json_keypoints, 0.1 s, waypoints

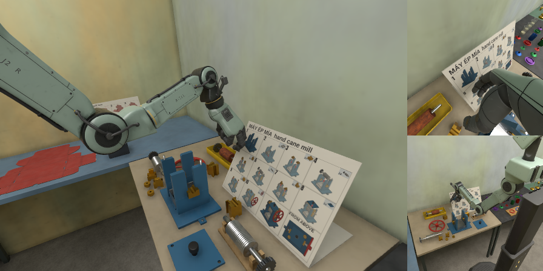R 721 78 221, 20 49 -85, 24 -86 -45, 64, tips 19 15 148, 30 98 150, 8 98 150, -13 48 79. Base. Camera 261 -510 553, 47 79 -38, 83 -54 -10
{"arm": {"points": [697.9, 19.4, 323.3, 711.2, 114.5, 240.0, 731.3, 42.4, 202.9], "thumb": [19.1, 15.1, 148.5], "index": [30.4, 97.8, 149.8], "middle": [8.0, 97.8, 149.7], "ring": [-13.4, 48.4, 79.4]}, "base": [0.0, 0.0, 0.000]}

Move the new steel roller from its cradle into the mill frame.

{"arm": {"points": [674.8, -7.8, 310.7, 700.1, 88.1, 231.2, 707.4, 15.3, 190.0], "thumb": [19.2, 15.0, 148.5], "index": [30.4, 98.0, 149.8], "middle": [8.0, 98.0, 149.7], "ring": [-13.4, 48.4, 79.5]}, "base": [0.1, 0.0, 0.001]}
